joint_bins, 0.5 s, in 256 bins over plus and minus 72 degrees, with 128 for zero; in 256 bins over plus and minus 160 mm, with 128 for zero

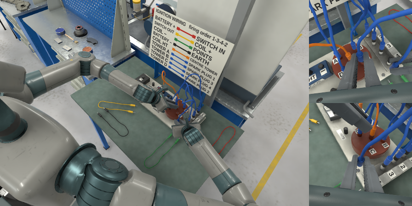R joints 41 69 -67 124 44 -34 27, 567 -258 128, 57 48 -67, 63 -78 -3, 14. L joints 74 5 -95 99 31 -64 67, 632 -204 164, 56 -43 -71, -62 -78 -2, 14. Torso joints 854. Base. Camera 31 -410 1005, 53 30 -80, 49 -87 1

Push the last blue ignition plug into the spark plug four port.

131 128 125 124 127 127 129 1 122 127 126 122 122 132 129 0 128 128 128 128
